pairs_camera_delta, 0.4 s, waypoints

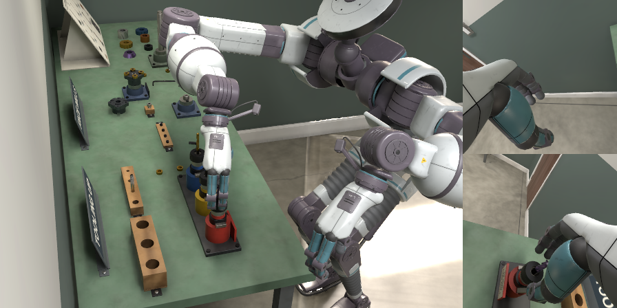R -32 98 1397, -5 82 56, -8 56 -83, 60, tips 21 18 153, 33 98 155, 9 98 154. L 202 211 1144, -4 82 57, 65 -41 64, 62, tips 21 -17 154, 34 -99 155, 9 -99 155. Camera 1851, 4 -82 -57

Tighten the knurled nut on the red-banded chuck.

R: position x=+0 y=+5 z=+5 rotation rx=+0.1 ry=+0.3 rz=+0.1 grip=-10 thumb thumb_x=+0 thumb_y=+5 thumb_z=+0 index index_x=+0 index_y=-6 index_z=+0 middle middle_x=+0 middle_y=-6 middle_z=+0 | L: position x=+0 y=+0 z=+0 grip=+1 thumb thumb_x=+0 thumb_y=+1 thumb_z=+0 index index_x=+0 index_y=+0 index_z=+0 middle middle_x=+0 middle_y=+0 middle_z=+0
